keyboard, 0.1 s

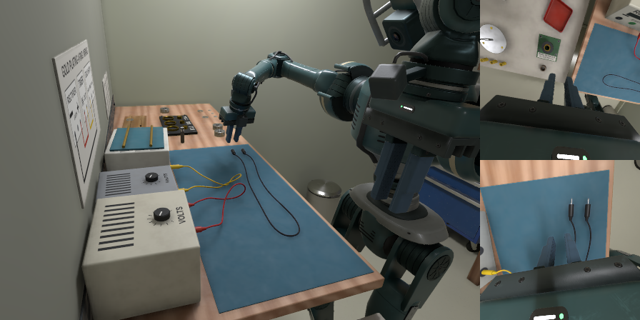R -9 367 995, -15 96 25, 89 1 46, 20. L 190 179 312, -9 100 -3, -34 0 94, 20. Base. Camera 453, 2 41 91, 100 -5 0

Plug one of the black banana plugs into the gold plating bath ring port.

R> d2 f8 w17 e3
